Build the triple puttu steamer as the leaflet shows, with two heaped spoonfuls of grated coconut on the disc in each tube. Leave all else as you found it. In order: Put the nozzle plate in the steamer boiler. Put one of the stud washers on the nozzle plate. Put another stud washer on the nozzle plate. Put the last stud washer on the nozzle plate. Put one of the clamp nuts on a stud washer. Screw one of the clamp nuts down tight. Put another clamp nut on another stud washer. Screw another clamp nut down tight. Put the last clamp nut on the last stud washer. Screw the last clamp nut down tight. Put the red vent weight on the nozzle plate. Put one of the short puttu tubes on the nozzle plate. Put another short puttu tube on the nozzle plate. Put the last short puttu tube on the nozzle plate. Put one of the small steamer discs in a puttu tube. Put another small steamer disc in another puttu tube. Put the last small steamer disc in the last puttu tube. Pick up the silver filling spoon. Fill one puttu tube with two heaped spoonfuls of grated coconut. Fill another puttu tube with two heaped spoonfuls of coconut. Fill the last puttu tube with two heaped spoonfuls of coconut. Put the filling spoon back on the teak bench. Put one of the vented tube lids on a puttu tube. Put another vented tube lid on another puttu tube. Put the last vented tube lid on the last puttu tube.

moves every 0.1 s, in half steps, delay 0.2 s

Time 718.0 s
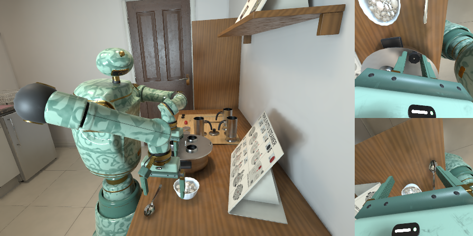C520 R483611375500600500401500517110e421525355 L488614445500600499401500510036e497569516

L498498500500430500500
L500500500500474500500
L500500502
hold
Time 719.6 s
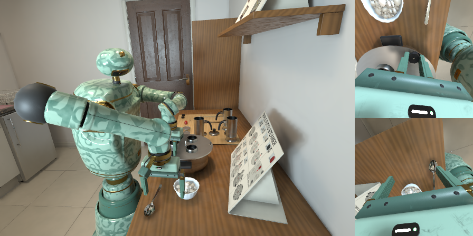C520 R483611376500600500402500517110e421525355 L487614445499600500421499562026e498565516

L500500500498618498500
L500500500498616498500e502480504
L500500500496616500500
L500502500496618500500
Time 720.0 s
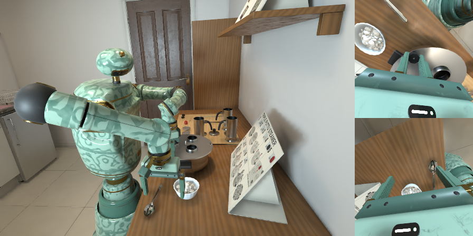C520 R483611375500600500402500517110e421525355 L487614445500600501486499599026e498559515

L500502500496618500500
L500502500496618500500
L500502500496618500500
L500502500498616500500
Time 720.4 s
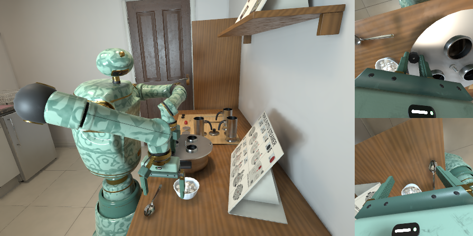C520 R483611376500600500402500517110e421525355 L488614445500600501567499575026e498553515

L498502500498616502500
L498502500498616502500e500490504
L498502500498618502500
L498502500498620502500
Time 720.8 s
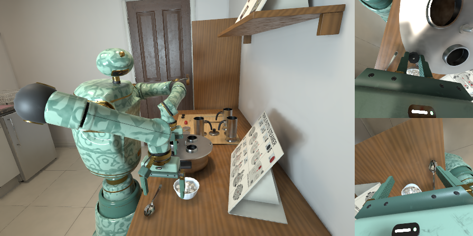C520 R483611376500600500401500517110e421525355 L488614445500600500600500499026e497549515

L498502500498620502500
L498502500498618502500
L498502500498616500500
L498502500498616500500
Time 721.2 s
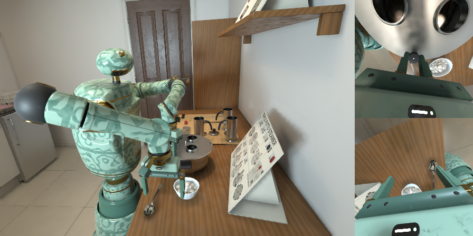C520 R483611375500600500402500517110e421525355 L488614445500600500555500416026e496545515

L498502500498618500500e500496502
L498502500498618500500
L498502500498610500510
L498502500498570502500
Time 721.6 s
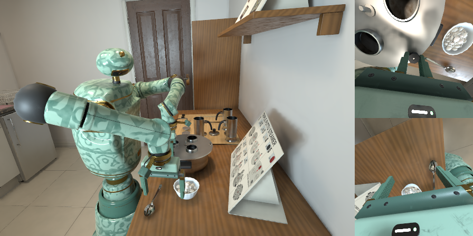C520 R483611375500600500402500517110e421525355 L488614445500600500472500404027e496543514

L498502500498526502500
L498500500500504500500
hold
L500498500
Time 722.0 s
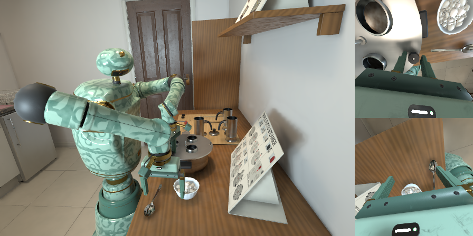C520 R483611376500600500402500517110e421525355 L487615445500600500453500412036e495542514

hold
hold
hold
L498500502500454500500
L498500502500410500500
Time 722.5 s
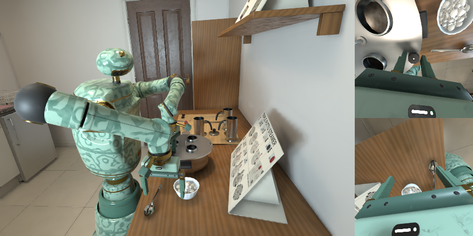C520 R483611375500600500401500517110e421525355 L488614445500600500453500412036e495542514

L500498500500390500500
L500498500500390500500e506518504
L500500500500388500500
L500500502500388500500
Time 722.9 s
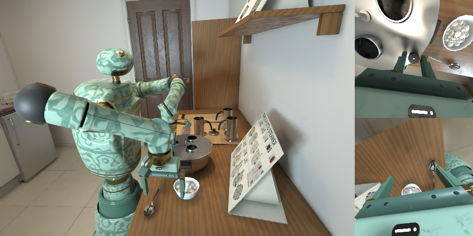C520 R483611375500600500401500517110e421525355 L488614445500600500524500403036e496544515

L500498500500388500500
L498498500500388500500
L500500500500390500500
L500500502500390500500
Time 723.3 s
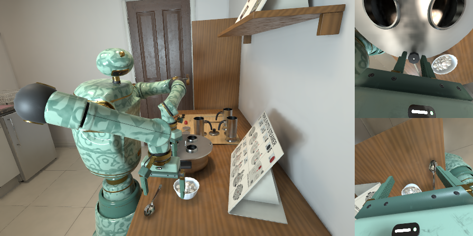C520 R483611376500600500401500517110e421525355 L488614445500600500582500443036e497547515

L500498502500388500500
L498498500500390502500e504522502
L498500500500388502500
L500500500502388500500
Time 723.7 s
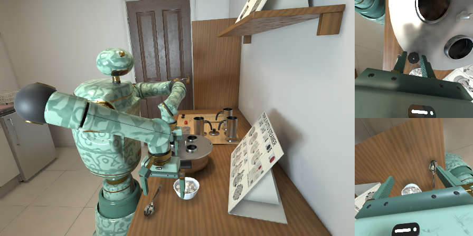C520 R483611376500600500401500517110e421525355 L488614445500600500598500520036e498551516

L500500502502388500500
L498498500500390500500
L498500500500388500500e502528502
L500500500502390500500
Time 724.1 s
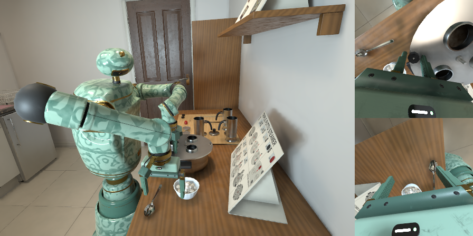C520 R483611375500600500401500517110e421525355 L488614445500600500551501586036e498555516

L500500502502390500500
L500498500500398500500
L500498500500436500500
L498500502500476500500
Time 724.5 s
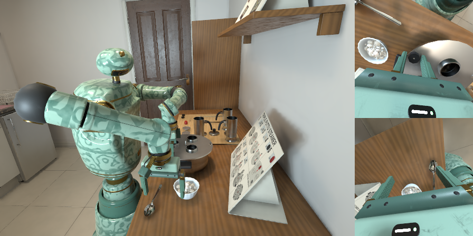C520 R483611375500600500401500517110e421525355 L488614445500600500465500594036e498560516

hold
hold
L500498500500500500464
hold
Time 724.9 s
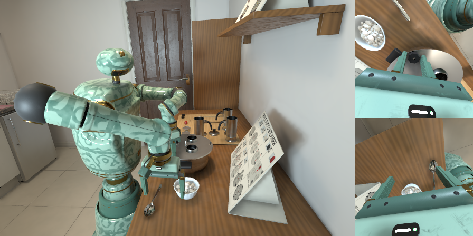C520 R483611375500600500402500517110e421525355 L488614445500600500455500589036e498561516

hold
hold
L498498500500510500500
L498500500500550500500
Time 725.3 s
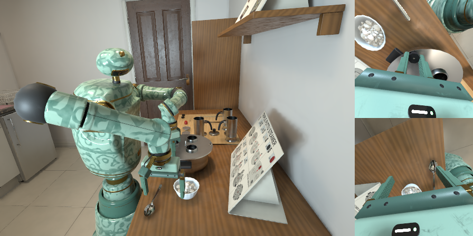C520 R483611376500600500401500517110e421525355 L488614445500600500455500589026e498561516

L498500500500592500500
L498500500500614500500e500480500
L498500502498618500500
L498500502498620500500
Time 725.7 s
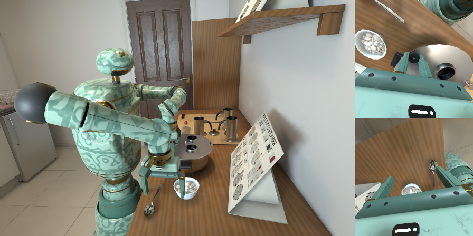C520 R483611376500600500401500517110e421525355 L488614445500600500498500600026e498557516

R498498502 L498500502498620500500
L500500502498620500500
L500500502498618500500
L500500502498618500500
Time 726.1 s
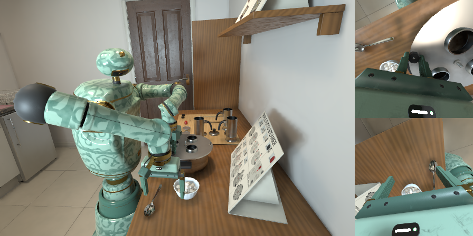C520 R483611376500600500402500517110e421525355 L488614445500600500576500565026e498552515

L500500502498618500500e500490504
L500500502498618500500
L500500502498618500500
L500500502498618500500
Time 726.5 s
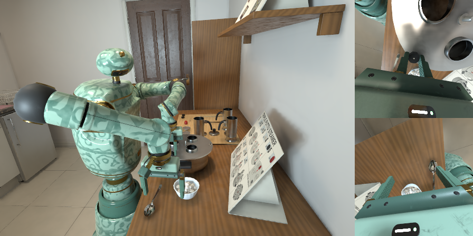C520 R482611376500600500401500517110e421525355 L488614445500600500599500483026e497548515

L502500502498612500500
L502500502498570500500
L502500502498526500500
hold
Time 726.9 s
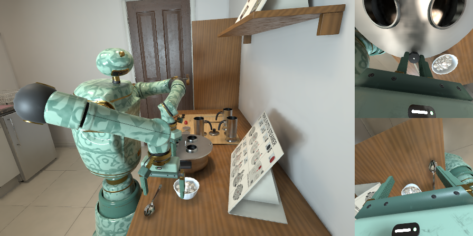C520 R482611376500600500402500517110e421525355 L487614445500600500556500417026e496545515

hold
L502500502498546500500
L502500502498584500500
L502500502498564500500
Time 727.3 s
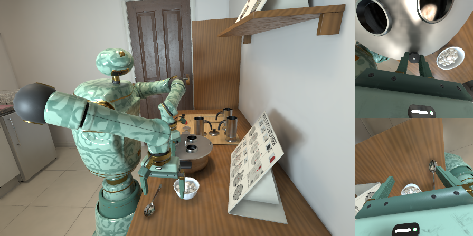C520 R482611376500600500402500517110e421525355 L487614445500600501548501412026e496544514

L502500502498526500500
hold
hold
L502500502498524500500
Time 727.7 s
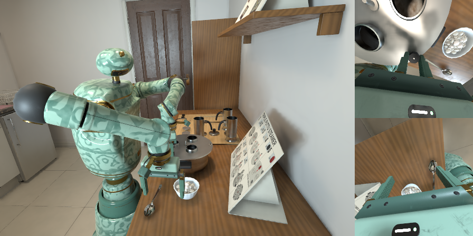C520 R482611376500600500401500517110e421525355 L487614445500600501512501401026e496543514

L502500502498544500500
L502500500498534500500
hold
hold
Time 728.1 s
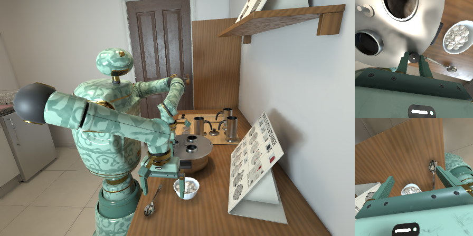C520 R482611376500600500401500517110e421525355 L487614445500600501494501400026e495543514

hold
L502500500498502502510
hold
hold
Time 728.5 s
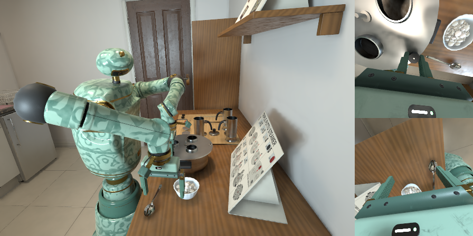C520 R482611376500600500401500517110e421525355 L488614445500600500492500400036e495543514

L500500502
hold
hold
hold
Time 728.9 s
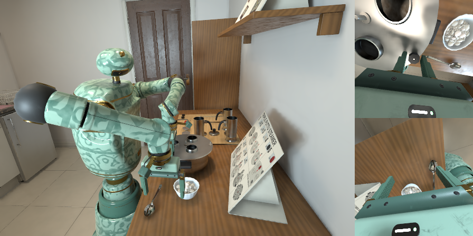C520 R483611376500600500401500517110e421525355 L488615445500600500491500400036e496543515

L500478500
L502454504500496500506
L508436527500474500500
L518432554500450500500
L527440584500430500500e517468586
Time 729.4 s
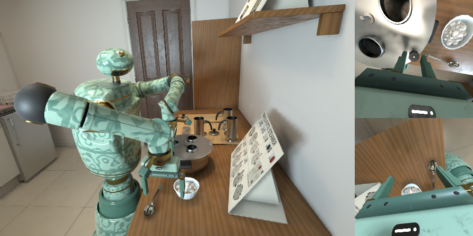C520 R483611376500600500401500517110e421525355 L488608446499600500494500400042e496538518

L533452609502420500500e519478614
L534466623502416500500
L534476627502416500500
L530484629502416500500
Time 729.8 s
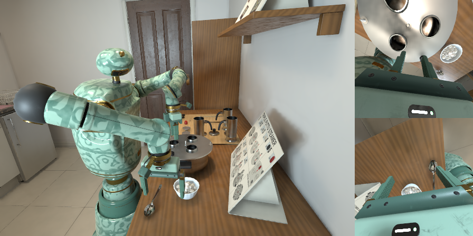C520 R483611376500600500401500517110e421525355 L495596468500600499552499414042e499533540

L528490631502416502500
L526496632502416502500
L525500634502416500500
L521504634502416500500
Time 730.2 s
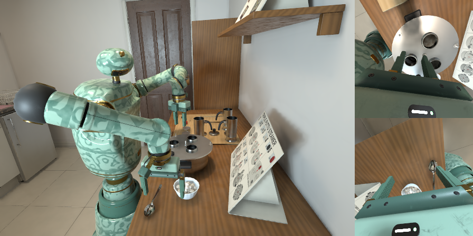C520 R483611376500600500402500517110e421525355 L501593495500600499591500460042e496533568

L520506632502418500500
L518508632502418500500
L516510632502416502500
L512514631502416502500
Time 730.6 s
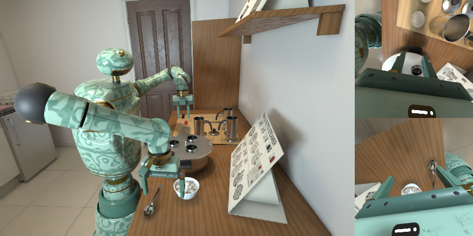C520 R483611376500600500402500517110e421525355 L505594520500600499599500512042e484537593

L511516633502416500500
L509518633504418500500
L507518635504416500500
L505522633502416500500
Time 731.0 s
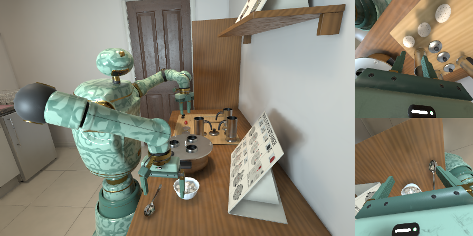C520 R483611376500600500401500517110e421525355 L507597548500600498574501567042e466545611

L501524633502416500500
L499528634502416502500
L498530632502416502500
L498532632502416500500
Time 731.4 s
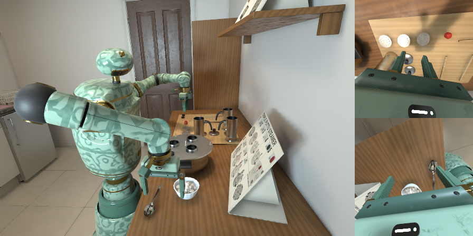C520 R482611376500600500402500517110e421525355 L508603579500600499515501599042e449553620

L496534630502418500500
L492538628502418500500
L490542626502416500500
L486548625502416502500
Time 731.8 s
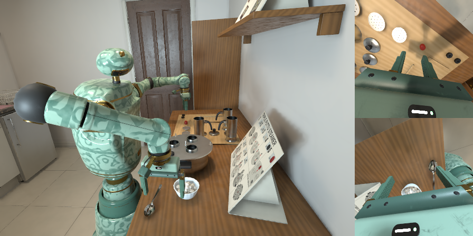C520 R483611376500600500402500517110e421525355 L507610606500600498455502590042e437559623

L484556623502418502500
L485568609504422500500e490512499
L485574593504428500500e500510498
L486566569502446500500e504506496
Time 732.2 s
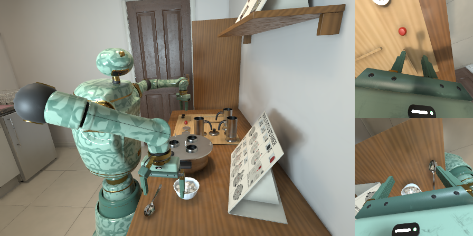C520 R482611376500600500402500517110e421525355 L504622631500600499413500549042e433561623

L492550546502464500500e506500496
L496526522502482498500
hold
L498500500502500500500
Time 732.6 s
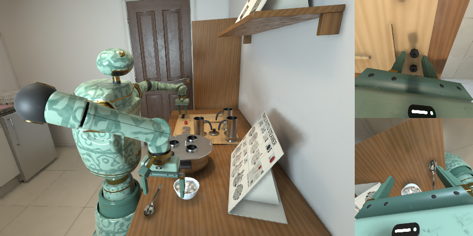C520 R482611376500600500401500517110e421525355 L502632641500600499402500522042e434562623

L500500500
hold
hold
hold
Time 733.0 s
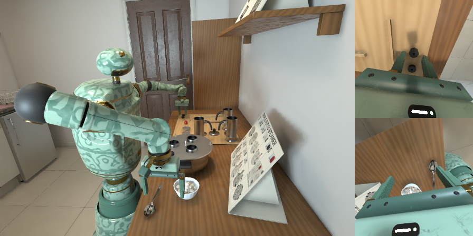C520 R483611376500600500401500517110e421525355 L502633641500600500402500521042e434562623

L498506500500514500500
L500514498500530500500
L500518498500538500500
L498520500500536500500
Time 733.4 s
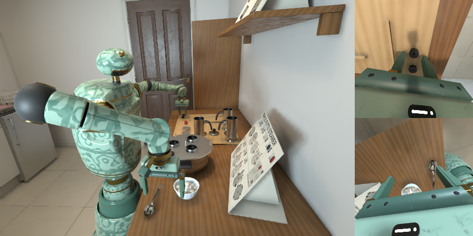C520 R482611376500600500402500517110e421525355 L502635641500600500406500535042e434562623

L498522500500522500500
L498524500
L500516498
L500508500
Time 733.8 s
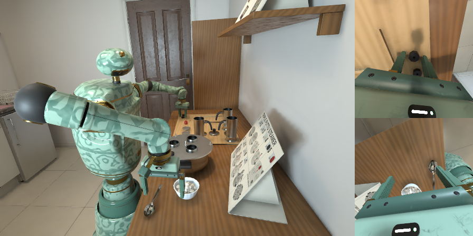C520 R483611376500600500402500517110e421525355 L502639641500600500412500547042e436562623

hold
hold
L500500498498500500460
L500500498498500500460
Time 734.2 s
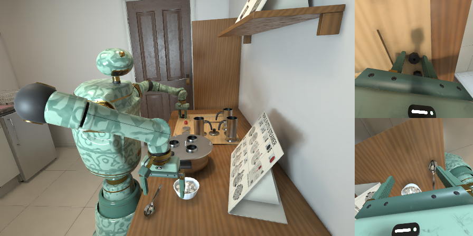C520 R483611376500600500401500517110e421525355 L502640641500600500412500547042e436562623

L500498500500500500474
hold
hold
L498500500
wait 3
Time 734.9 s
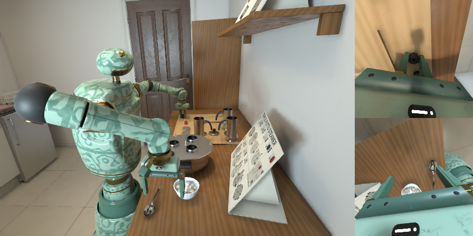C520 R483611376500600500402500517110e421525355 L502640641500600500412500547026e436562623

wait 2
L500484500
L500464498
L503438482500498500500
L505418462500494500500
L511406437500490500500
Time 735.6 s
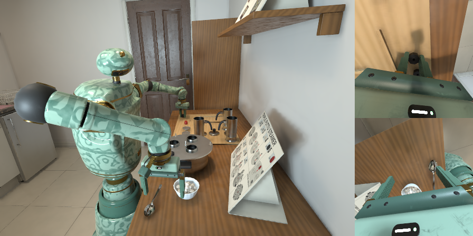C520 R483611376500600500401500517110e421525355 L502635640500600500412500547026e434562623

L515408413500488500500
L520420395500490502500
L521432381500490502500
L524446376498490502500
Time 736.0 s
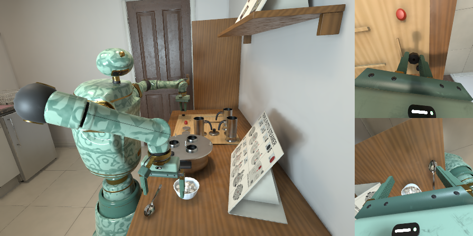C520 R482611376500600500402500517110e421525355 L505616626501600500409501540026e433561623

L524456372498488502500
L522464369498488500500
Re502500500 L523468365498490500500e570466481
L525474366498490500500e578460472
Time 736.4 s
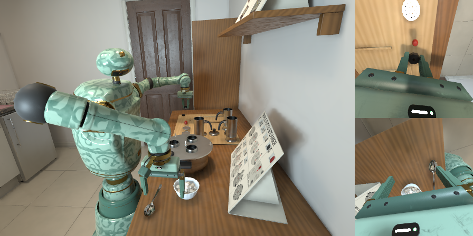C520 R483611376500600500402500517110e421525355 L511604596500600501405500532026e444557622

L525476366498488500500
L523482365498490502500
L525484364498490500500
L525488364498490500500
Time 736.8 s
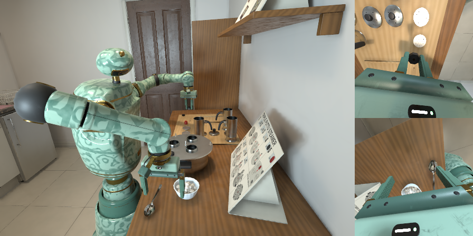C520 R483611376500600500401500517110e421525355 L516600572500600500403500525026e462549614

L525490364498488500500
L525492364498488500500e589482415
L523494363498490500500
L525496362498490500500
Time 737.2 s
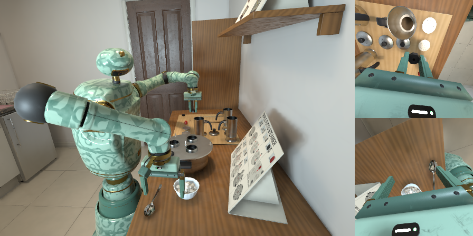C520 R483611376500600500401500517110e421525355 L522597540500600501401500516026e481545599

L525498364498488500500
L525500364498488500500
L523504363498490500500
L525508362498490498500
